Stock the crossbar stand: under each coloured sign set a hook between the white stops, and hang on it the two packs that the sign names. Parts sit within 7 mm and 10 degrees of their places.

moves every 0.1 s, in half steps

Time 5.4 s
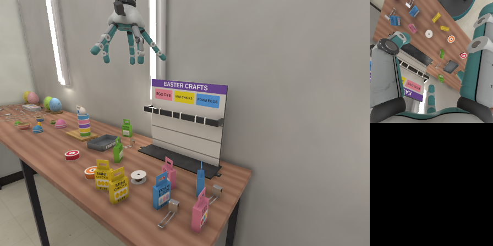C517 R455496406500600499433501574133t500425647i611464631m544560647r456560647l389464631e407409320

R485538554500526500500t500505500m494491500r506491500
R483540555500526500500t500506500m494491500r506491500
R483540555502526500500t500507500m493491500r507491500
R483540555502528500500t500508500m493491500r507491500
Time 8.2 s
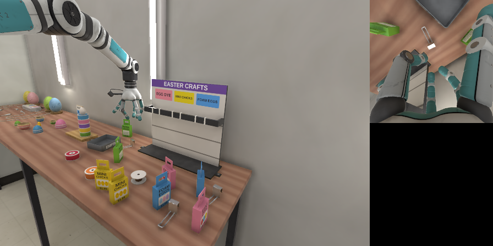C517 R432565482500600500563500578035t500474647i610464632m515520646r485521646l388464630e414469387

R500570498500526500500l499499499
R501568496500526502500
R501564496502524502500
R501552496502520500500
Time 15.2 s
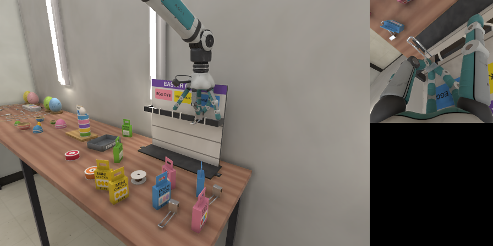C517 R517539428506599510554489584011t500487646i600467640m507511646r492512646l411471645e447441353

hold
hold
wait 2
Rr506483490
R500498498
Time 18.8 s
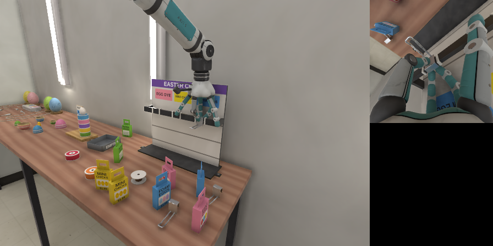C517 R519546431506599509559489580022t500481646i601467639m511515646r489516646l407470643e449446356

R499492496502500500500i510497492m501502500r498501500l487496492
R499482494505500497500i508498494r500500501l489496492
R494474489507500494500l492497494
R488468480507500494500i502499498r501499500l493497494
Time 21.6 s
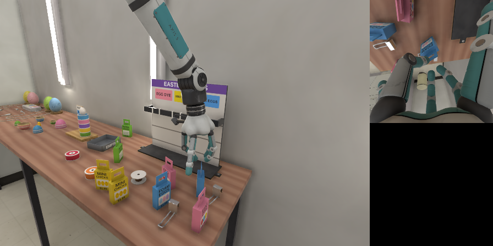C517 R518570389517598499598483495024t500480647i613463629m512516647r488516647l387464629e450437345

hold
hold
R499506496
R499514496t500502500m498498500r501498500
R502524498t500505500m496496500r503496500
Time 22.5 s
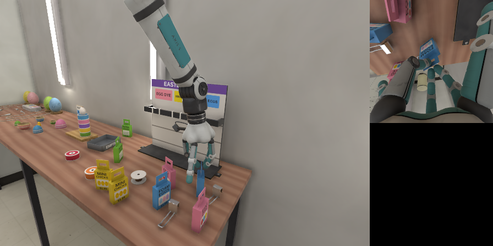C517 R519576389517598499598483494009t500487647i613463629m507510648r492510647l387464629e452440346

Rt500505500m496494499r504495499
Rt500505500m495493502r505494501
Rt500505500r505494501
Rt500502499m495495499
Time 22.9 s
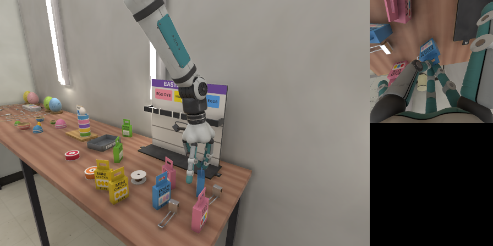C517 R519576389517598499598483494002t500492647i613463629m506507651r493507650l387464629e452440346

R500500498t500506496i498501502m494493492r505494493l502500502
Rt500511492i494502505m491490489r508491489l506502505
Rt500514491m490489488r510491489
Ri494502505r509491491l506502505
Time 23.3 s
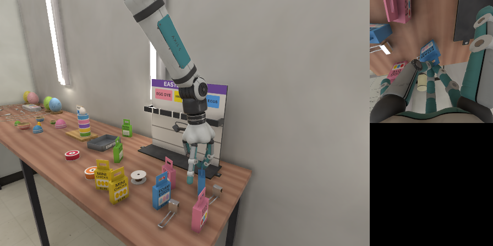C517 R519577389517598499598483494000t500493646i608465633m506506648r494506647l393465634e453441346

Rt500511493i494502505l506502505
R498496498i494502505l506502505
R496486499500498500500i494502504r509489492l506502504
R496472499500496500500t500510494i494502504l506502504
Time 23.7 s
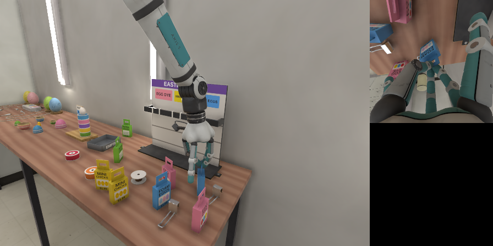C517 R519575389517598499598483495000t500493645i601467639m506506648r494506647l399467639e452440346

R494462499498488502500i494502504l506502504
R492458500497478505500i493502504l507502504
R490456502495468505500i493502504r509489491
R487456507495464505500
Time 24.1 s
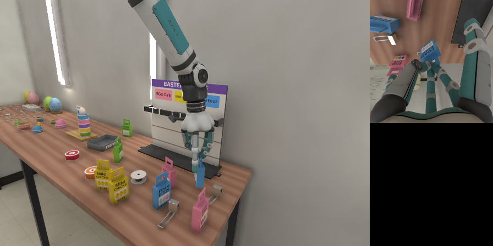C517 R517566390515599500598486513000t500493646i594469643m506506648r494506647l406470643e449435344

R485458515497462505500i496502502l503501501
R484460520497462507500i497501501l503501501
R484462524497464507500
R481466528497464505500i498500501m491489491l502501501
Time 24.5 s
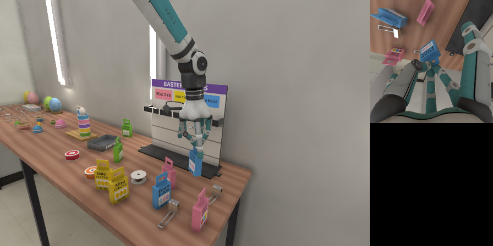C517 R513558394510599501591490540000t500493646i590471645m506506648r494506647l410471644e446432343

R481470535499462504500
R479470535499462504500
R479472535499462504500
R481472537499462506500
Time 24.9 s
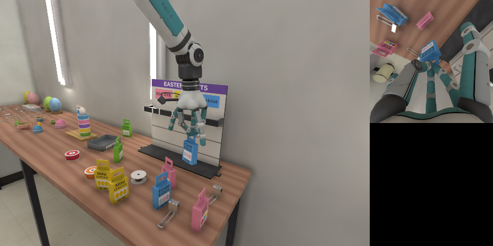C517 R509552403507600502576493564000t500493646i589471645m506506648r494506647l411471645e443431344

R485476536499464506500
R489478535499464504500
R494482532501468504500
R499486525501474504500
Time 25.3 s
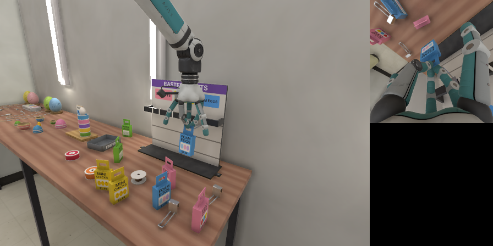C517 R507548410503600503558496581000t500493646i589471645m506506648r494506647l411471645e442432347

R503492514500484502500
R504498507500492500500
hold
R500498498
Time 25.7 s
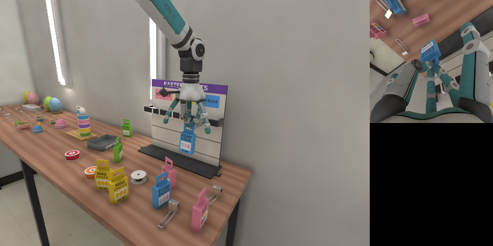C517 R507548412502600503553497584000t500493646i589471645m506506648r494506647l411471645e443434348

hold
hold
hold
R502498500
R503498504498500502500t500511493m491490492r510490491
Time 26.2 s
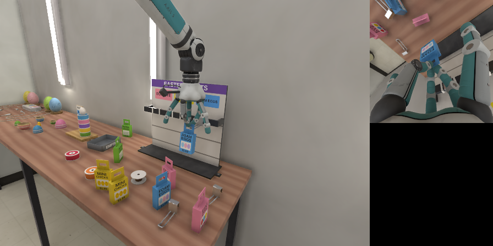C517 R507548412502600503554496584000t500493646i589471645m506506648r494506647l411471645e443434348

R505500505496500503500
R506500507496502503500
R506500507496502503500
R506500507
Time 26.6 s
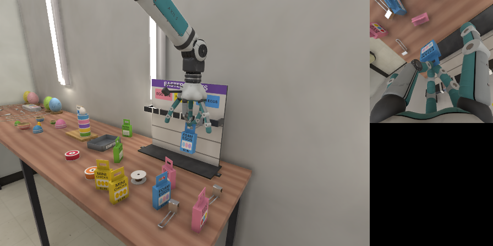C517 R508548414500600500554500584000t500494645i589471645m506506648r494507647l411471645e445437350

R506500507
R506500507
R506498507
R505500505
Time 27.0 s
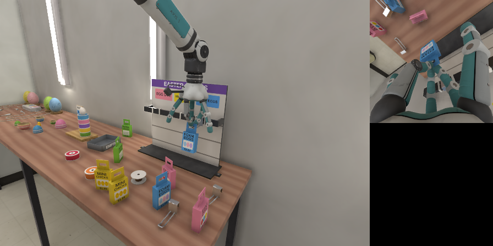C517 R510549416500600500554500584000t500494645i589471645m506506648r494507647l411471645e446439352

R505502505502500500500
R506502507504500497500
R506502507505500497500
R505500505507500494500
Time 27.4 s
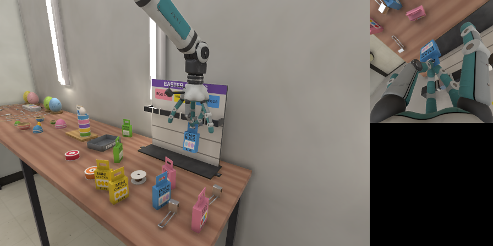C517 R511549418501600502554498584000t500494645i589471645m506506648r494507647l411471645e446440352

R505500503509500494500
R505500505511500494500
R505502503509500494500t500505497m495495497r505494496
R505500503t500499500m500499500r500499500
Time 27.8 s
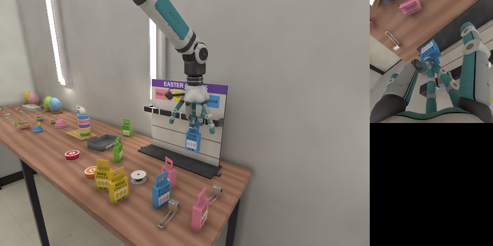C517 R512550420505599508554490584000t500494645i589471645m506506648r494507647l411471645e445438351

Rm500501500r500501500
Rm500501499
Rt500500499m500501499r500501499
Rt500499499m501501499r499501499
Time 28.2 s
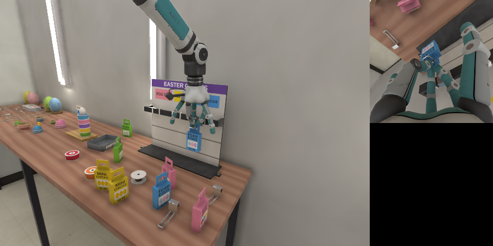C517 R513550420506599509554489583004t500492646i589471645m507508649r493508648l411471645e446438351

Rt500495500i502500499m503503499r497503499l498499499
Rt500492501i512496493m503504499r498504500l488496493
R500498498t500494501i516495490m502504499r499503500l484495491
Rt500498501i516495490m500502499l484495490
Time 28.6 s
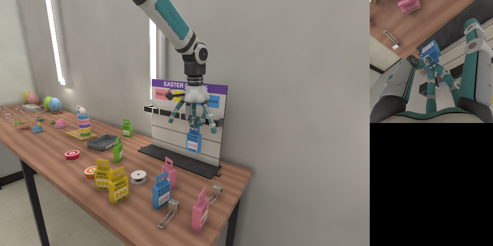C517 R513550420506599509554489583013t500485646i598468641m510511647r491512647l401468640e446438351

Ri512496491l488496491
R499494496i509497493
R499482496i506498495l494498494
R496472493t500497500m501502500r499502500l494498494
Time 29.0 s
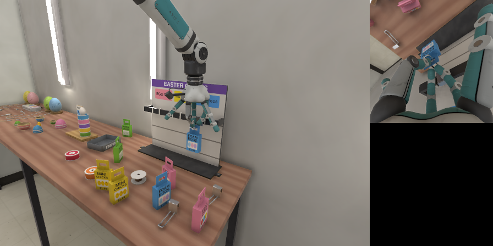C517 R513549420506599509554489583013t500486646i611464631m509512646r491512647l392465634e445438351

R492472483t500494500m503505500r497505500l495498495
R492482469498502502500t500491500i501500499m505507500r495507500
R504500448497506505500l498499498
R518522431495508505500l498499498
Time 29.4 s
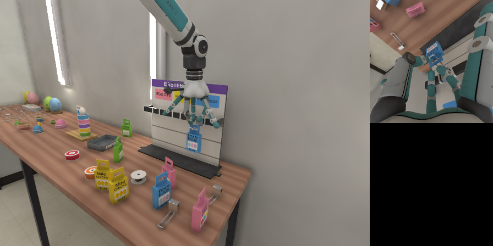C517 R512546414505600508556491583027t500478646i612464630m513517646r488517647l391465633e444434348

R541540422495508503500
R556552423495508503500
R564558425495508505500l496499496
R563562430495508503500
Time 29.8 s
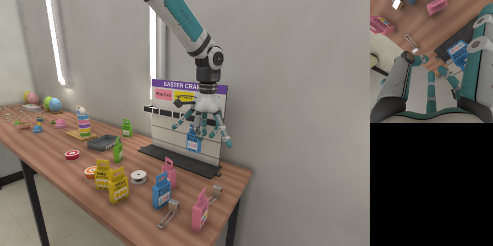C517 R523556398502600504561496579031t500476646i611464631m514519646r486519647l392464633e452439344

R554572438496508503500
R544582448496506501500
R533592462496504501500
R521594475498504500500
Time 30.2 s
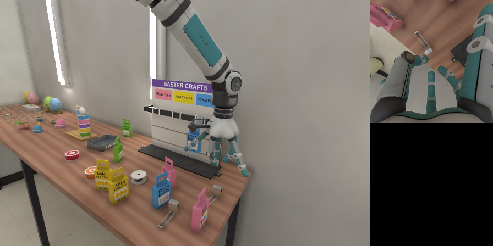C517 R533574387500600501564500576031t500476646i611464631m514519646r486519647l391465633e463451344

R510580488
R501556496
R498530498
R498514498
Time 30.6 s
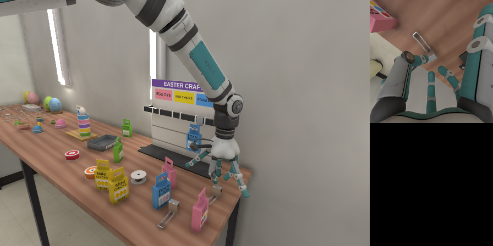C517 R534587386499600500565500576031t500476646i611464631m514519646r486519647l391465633e467459345

hold
hold
hold
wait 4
R498508500
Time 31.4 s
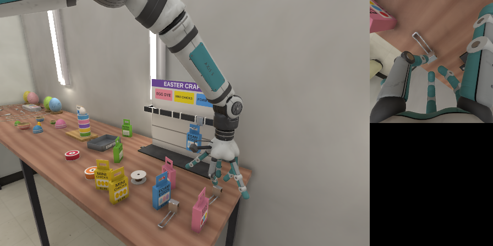C517 R534588386500600500565500576031t500476646i611464631m514519646r486519647l391465633e467460345

R496520501t500501500m499499500r501498500
R498530498t500505500m497496500r503495500
R500534498500500498500
R500526498t500505500m497496500r504495499
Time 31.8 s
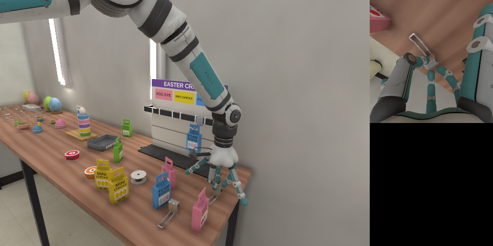C517 R534595386500600500565500576023t500481647i611464631m512516647r489515647l391465633e468464346

R498516498t500505500m497496500r504495499
R498506498t500505500m497496500r504496500
Rt500505500m497496500r503496500
Rt500499500m497496500r499500500
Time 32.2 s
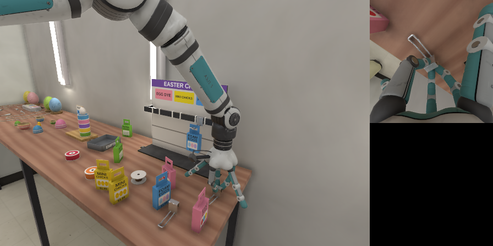C517 R534596386500600500565500576015t500485647i611464631m509513647r492512648l391465633e469465347

Rt500504497i501500499m498497497r502496497
Rt500513492i499500501m494491493r507490493l499500499
Rt500521487i496501504m491487489r511485489l502501501
Rt500521487i494502505m490486490r511484489l504501503
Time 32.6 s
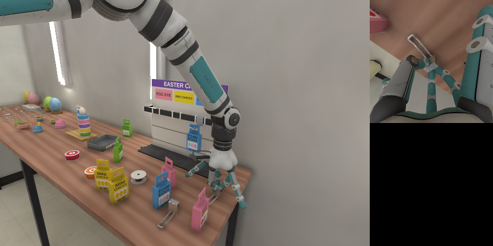C517 R534596386500600500565500576011t500486646i609465633m508511645r493511646l395466636e469465347

Ri493502506l505501504
R500496498i494502505r509484489l503501502
R500484498i494502505m491486490
R500468498i496501503l501501501
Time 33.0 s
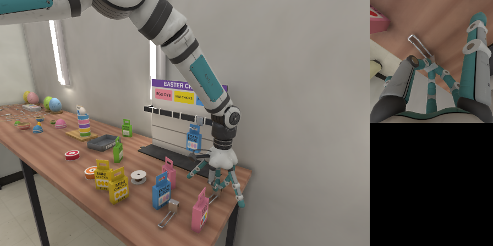C517 R534595386500600500565500576011t500486646i602467639m507511645r493511646l400467639e469464347

R500442500l503501502
R498418500
R498400498m492486490l502500501
R498392498l501500501
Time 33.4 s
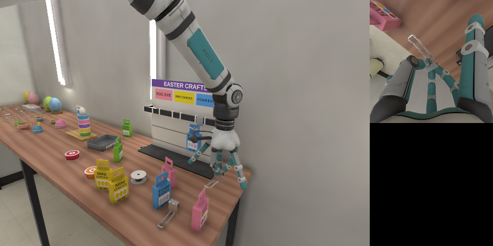C517 R534577386501600500565499576011t500486646i600467640m507511645r493511646l402468641e465454344

R498388498l502501501
R496390503
R484396513r508484489l500501500
R471404526500498500500l501500501
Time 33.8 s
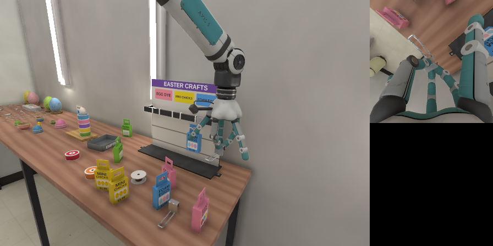C517 R532554388501600500565499576011t500486646i600467640m507511645r493511646l403469642e458442341

R452422545500496500500l502500501
R437444560502496500500l501500501
R425466571502496500500r508483489l498499499
R421478574504496499500m493486491l499500499
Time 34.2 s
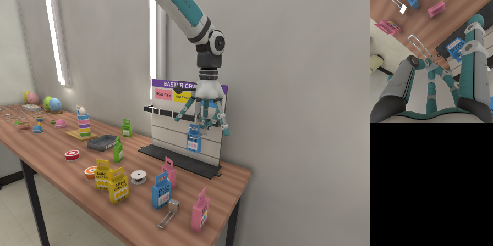C517 R518544401502600501563498578011t500486646i600467640m507511645r493511646l403468642e448434343

R421484574504496499500l497499498
R421484574504496497500
R421484574504494497500
R421484574
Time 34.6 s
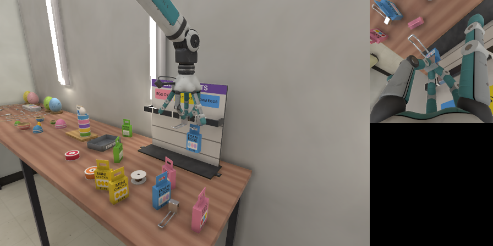C517 R501541418504600504560495580011t500486646i600467640m507511645r493511646l402468641e439431348

R421486572502496500500
R423486573504496499500
R423484573504496499500
R423484571504496499500
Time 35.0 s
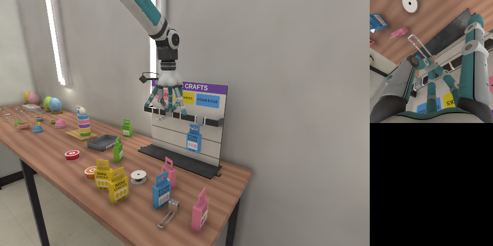C517 R484538434504600506558493581011t500486646i600467640m507511645r493511646l401468641e432431353

R423484571504494499500
R425486573504494499500
R432492577504496499500
R442500575504496497500
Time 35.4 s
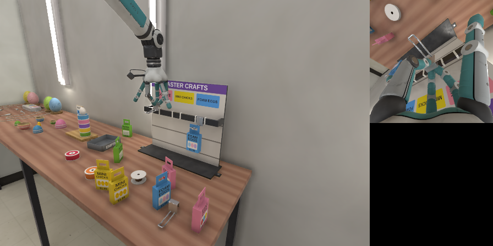C517 R469536451505600508555490583011t500486646i600467640m507511645r493511646l401468641e426433360

R464508563
R485512546502496500500m494485491r507483489
R501512526
R504506509
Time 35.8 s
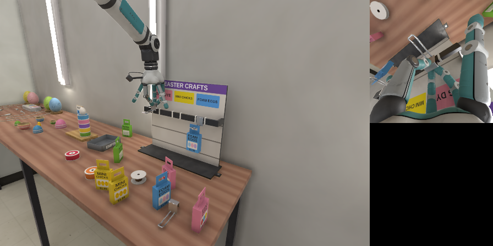C517 R466539460506599509553490584011t500486646i600467640m508511645r493511646l401468641e425439367

R502500500502500500500
hold
R501498496502500500500
R502498498
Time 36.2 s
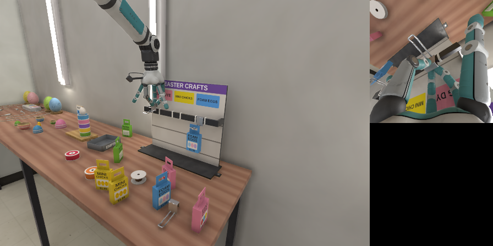C517 R466539460506599509553489584011t500486646i600467640m508511645r493511646l401468641e425439367

hold
hold
Rr506482489
hold
R501498496
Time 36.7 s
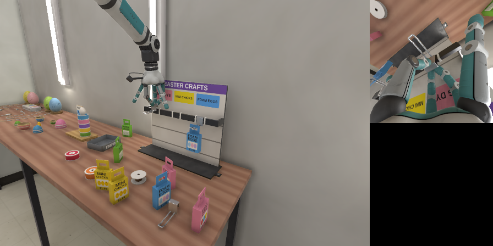C517 R466539460506599510553489584011t500486646i600467640m508511645r493511646l401468641e425439367

R503498493
hold
hold
hold
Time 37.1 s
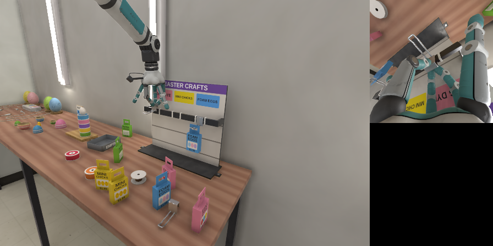C517 R466540460506599510553489584011t500486646i600467640m508511645r493511646l401468641e425439366

R500496500
R502498502
R505498503
R507498505500498502500
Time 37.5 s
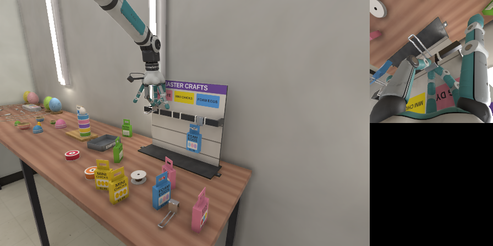C517 R467540461506599510553489584011t500486646i600467640m508511645r493511646l401468641e425440367

R507498505
R507500505
R505502505
R505502505
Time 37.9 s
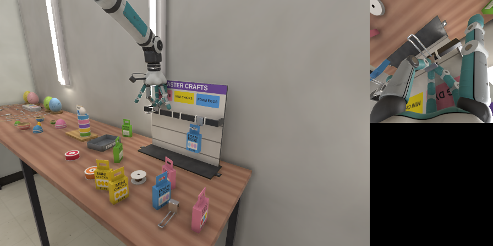C517 R468540463505599509552489584011t500486646i600467640m508511646r493510646l401468641e426442369

R505502503m495485492
R504506501
R502510502
R502510502
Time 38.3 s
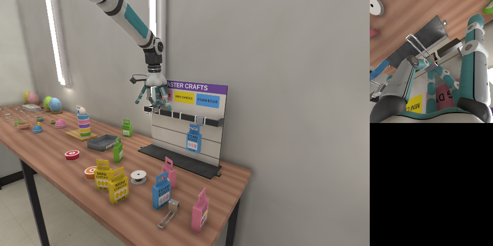C517 R469542463505599509552490585011t500486646i600467640m508511646r492511646l401468641e427444370

R502510500
R502508500
R502508498m495484490r506481488
R500508498
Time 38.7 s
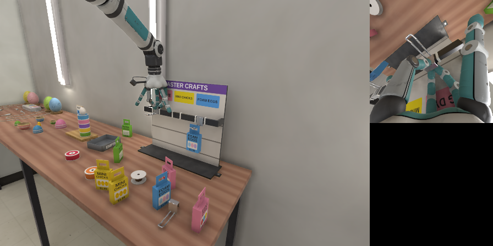C517 R469544463505599509552490585011t500486646i600467640m508511646r492511646l401468641e427445370

R499508496
R499508496
R499506496t500510494m497492496r503490495
R499504496t500501500m500500501r500500501
